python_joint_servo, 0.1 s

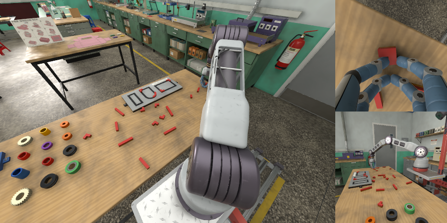R joints 51 65 55 1 62 103, 742 -572 19, -2 3 -100, -90 -44 0, 10, tips 19 -9 146, 18 16 146, -18 5 147, -18 -7 146. Torso joints 423. Base. Head -36 47. Camera 270 143 574, 55 -40 -74, -59 -81 0
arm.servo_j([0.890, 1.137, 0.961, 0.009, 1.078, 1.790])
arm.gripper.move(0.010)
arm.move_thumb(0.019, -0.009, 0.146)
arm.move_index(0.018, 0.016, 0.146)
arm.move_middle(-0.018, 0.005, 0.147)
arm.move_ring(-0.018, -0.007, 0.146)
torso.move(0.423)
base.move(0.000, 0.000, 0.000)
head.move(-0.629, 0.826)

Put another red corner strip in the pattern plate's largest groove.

arm.servo_j([0.890, 1.136, 0.962, 0.009, 1.079, 1.790])
arm.gripper.move(0.000)
arm.move_thumb(0.019, -0.003, 0.143)
arm.move_index(0.018, 0.006, 0.143)
arm.move_middle(-0.018, -0.007, 0.141)
arm.move_ring(-0.018, 0.006, 0.141)
head.move(-0.627, 0.826)
